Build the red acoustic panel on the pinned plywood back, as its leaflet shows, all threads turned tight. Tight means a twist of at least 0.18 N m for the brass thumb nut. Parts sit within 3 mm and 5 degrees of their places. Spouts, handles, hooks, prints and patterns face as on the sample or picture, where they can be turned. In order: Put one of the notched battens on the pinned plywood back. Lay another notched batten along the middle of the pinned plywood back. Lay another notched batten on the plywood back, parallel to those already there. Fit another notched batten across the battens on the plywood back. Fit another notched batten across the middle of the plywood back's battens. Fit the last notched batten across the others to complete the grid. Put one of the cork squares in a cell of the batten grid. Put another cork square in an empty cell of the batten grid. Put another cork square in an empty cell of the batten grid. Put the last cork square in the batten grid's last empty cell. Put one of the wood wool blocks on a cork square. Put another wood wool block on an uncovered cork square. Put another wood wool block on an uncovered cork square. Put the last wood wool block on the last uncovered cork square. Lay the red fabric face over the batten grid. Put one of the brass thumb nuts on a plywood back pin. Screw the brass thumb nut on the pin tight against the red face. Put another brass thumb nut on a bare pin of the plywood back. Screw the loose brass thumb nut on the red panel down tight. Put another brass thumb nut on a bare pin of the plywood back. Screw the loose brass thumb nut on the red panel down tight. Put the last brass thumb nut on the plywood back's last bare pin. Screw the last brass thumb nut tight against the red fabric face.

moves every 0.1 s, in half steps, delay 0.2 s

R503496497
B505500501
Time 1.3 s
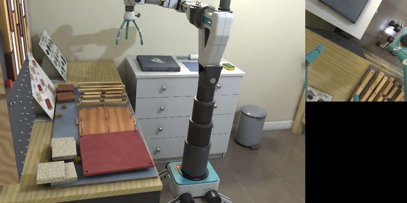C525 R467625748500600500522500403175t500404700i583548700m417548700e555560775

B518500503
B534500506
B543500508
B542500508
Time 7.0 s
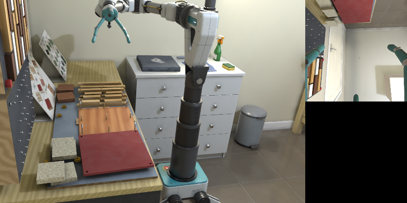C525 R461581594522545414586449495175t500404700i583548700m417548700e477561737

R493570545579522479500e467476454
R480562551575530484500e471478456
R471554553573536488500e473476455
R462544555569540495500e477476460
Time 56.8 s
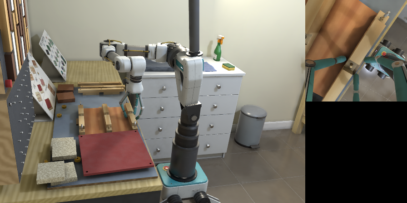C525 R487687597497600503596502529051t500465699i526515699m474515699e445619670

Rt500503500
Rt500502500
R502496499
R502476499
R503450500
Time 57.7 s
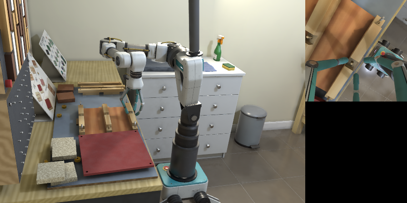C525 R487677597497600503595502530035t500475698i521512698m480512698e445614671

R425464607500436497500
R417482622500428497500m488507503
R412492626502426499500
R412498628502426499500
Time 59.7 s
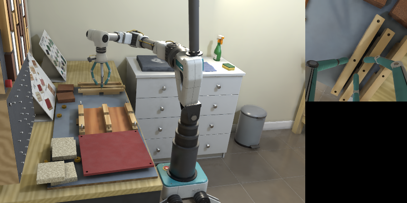C525 R433677673500600500475500597046t500471699i525515700m474515700e480620747

hold
R503512500
R503528500
R503538500
R503540497
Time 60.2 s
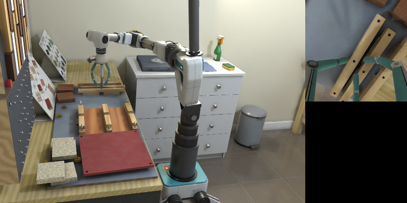C525 R433678673500600500475500597046t500471699i525515700m474515700e480620747

R503528497
hold
hold
Rt500502500i497498500m502499500
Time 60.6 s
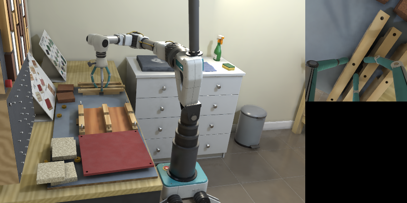C525 R433684673500600500475500597046t500471699i525515700m475514699e480622747

Rt500505500i495497500m504498500
Rm504498500
Rt500505500i495497500m504498500
Rt500499500i495497500m504498500
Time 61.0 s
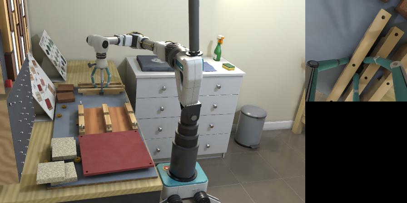C525 R433684673500600500475500597039t500474699i522512700m477513699e481622747

Rt500499500i495497500m504498500
Rt500504499i497498499m502498499
Rt500512497i493495497m508495497
Rt500516496i488492495m513492495
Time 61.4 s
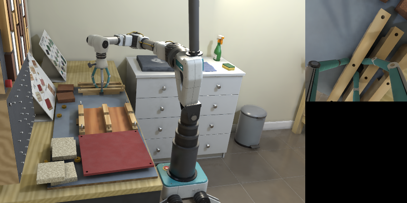C525 R433684673500600500475500597033t500474700i517511700m482511699e481622747

Rt500515496i487489495m514490495
Rt500515496i491488496m508489497
Rt500514496i495488497m503489498
Ri497488497m501489498
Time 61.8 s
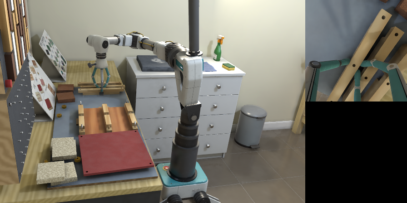C525 R433684673500600500475500597022t500477699i510510698m490510697e481622747

hold
Ri498488497m501489498
hold
Ri499488498m500488498
hold
Ri500488498m500489498
hold
R502496499t500516495i501488498m499489498
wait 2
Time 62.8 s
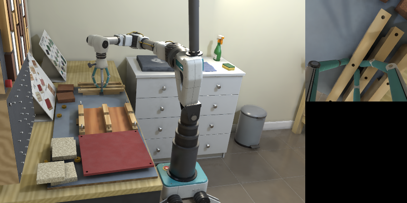C525 R433684673500600500475500597022t500475699i511509698m489508697e481622747

hold
R503474497
R503448497e497482497
R504412492e492472494
R506390482e483466486
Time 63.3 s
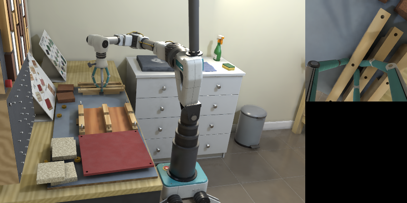C525 R433682673500600500475500597022t500474699i511508698m489508697e480621747

R515396449
R523418413
R535450380499500498500
R538474361
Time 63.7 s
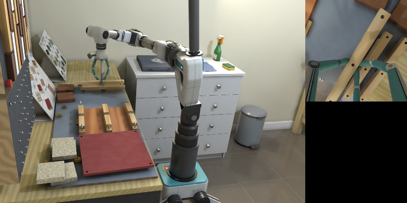C525 R434667668500600500475500597022t500474699i511508698m489508697e475616743

R542488353
R542494350497500500500e428492401
R542496350e433490397
R542498350
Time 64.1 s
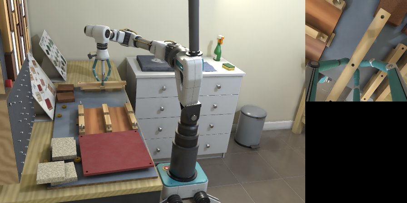C525 R439664646500600500475501597022t500474699i511508698m489508697e463615728

R543498352497500500500t500518495i501489498m498490499
R542498350
R542498350497500500500
R542498350497500500500
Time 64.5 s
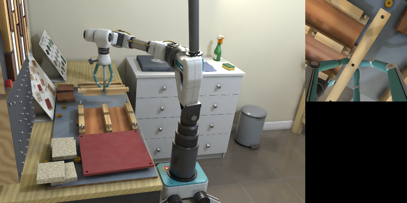C525 R445664623501600499475501597023t500475699i511508697m489508697e452613709

R542498350
R543498352496500501500
R543496352e485488367
R543496352496500501500e493488367
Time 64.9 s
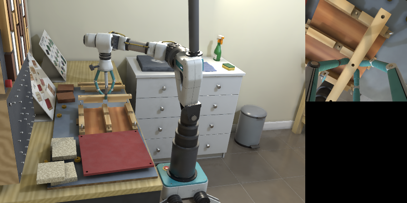C525 R451664600501600498475502597023t500475699i511508697m489508697e446612687

R542496350e501486364
R543498352497500500500
R539506360497500500500
R537514375
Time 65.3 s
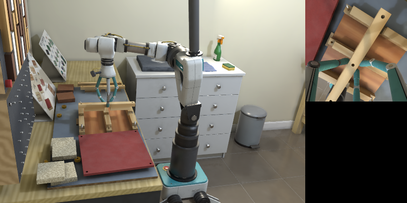C525 R457664577501600497475504597023t500475699i511508697m489508697e446610666

R528526406497500500500
R520536439
R510530468
hold
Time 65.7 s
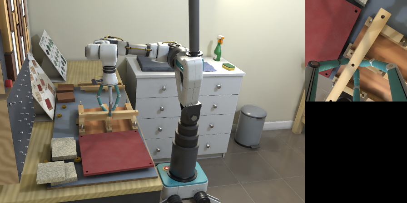C525 R461668561501600496475504597023t500475699i511508697m489508697e448611650

R503506495
R503500497498500501500
hold
hold
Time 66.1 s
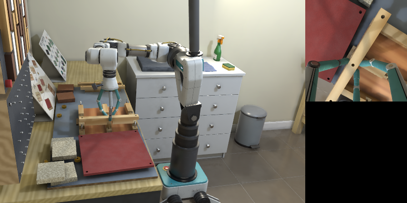C525 R461670559501600495475505597023t500475699i511508697m489508697e448612649

R502508499500500500500
R500518497502500499500
R500518497
R500512497
hold
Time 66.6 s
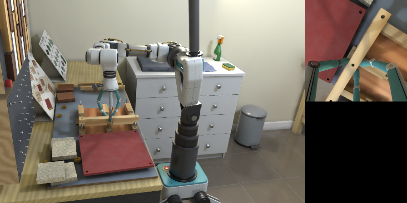C525 R461672559502600495475505597023t500475699i511508697m489508697e448613649

hold
hold
hold
hold
hold
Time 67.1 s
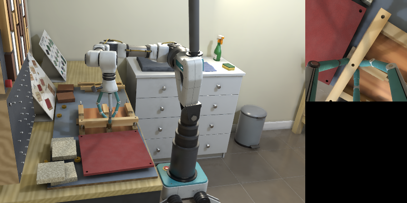C525 R461673559502600495475505597023t500475699i511508697m489508697e448614649

R502500499
R502502499
R502504499
R503504500
R503504500
hold
R502502499
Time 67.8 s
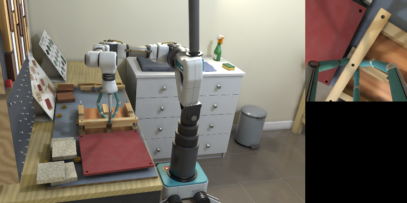C525 R461674559502600495475505597023t500475699i511508697m489508697e448614649

R503500497
R503500497
R503500497
R504502499
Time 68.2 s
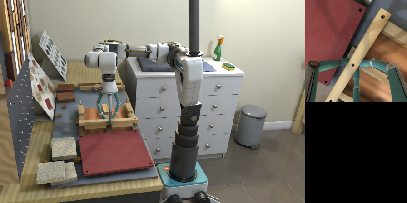C525 R461674559502600495475505597023t500475699i511508697m489508697e448614649

R504504499
R503506500
R502504499
hold
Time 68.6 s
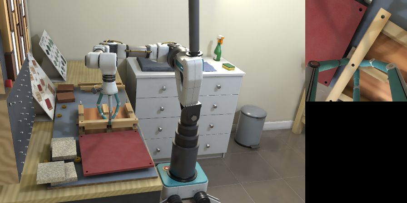C525 R461675559502600495475505597023t500475699i511508697m489508697e448615649

hold
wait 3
R502502499
R502506499
R502510499
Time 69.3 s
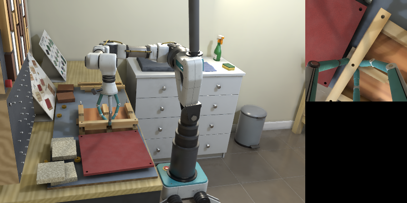C525 R461676559502600495475505597023t500475699i511508697m489508697e448615649

R502508499
R503506500
R503504500
hold
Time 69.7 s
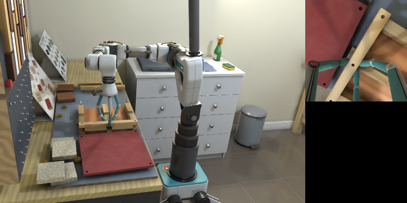C525 R461677559502600495475505597023t500475699i511508697m489508697e448616649

R502502499
R502502496
hold
R505500496
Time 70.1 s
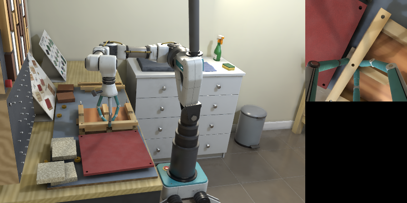C525 R461678559502600495475505597023t500475699i511508697m489508697e448616650

R504500499
hold
R503502500
R502500499
hold
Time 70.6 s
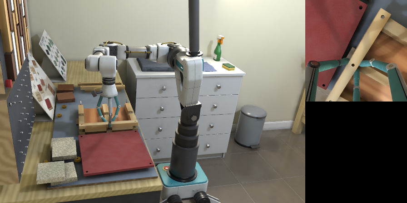C525 R461678559502600496475505597023t500475699i511508697m489508697e448617649

hold
hold
Rt500514496i500494499m500494499
Rt500505499i500497500m500497500
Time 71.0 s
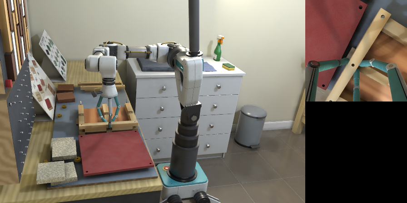C525 R461679559502600496475505597023t500475699i511508697m489508697e448617649

Rt500499500i501500500m499500500
Rt500498500i502500500m498500500
Rt500498500i502500500m497500500
Rt500498500i503501500m497501500
Rt500497500i504501500m496501500
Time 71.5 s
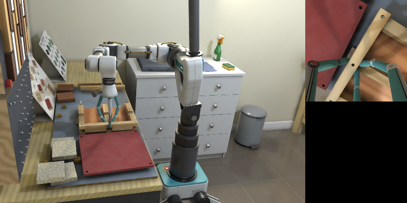C525 R461679559502600496475505597026t500472699i512510698m488510697e448617649

Rt500498500i508504501m493504501
Rt500501500i508504501m492504501
Ri507503501m494503501
Rt500502500i504501501m496501501
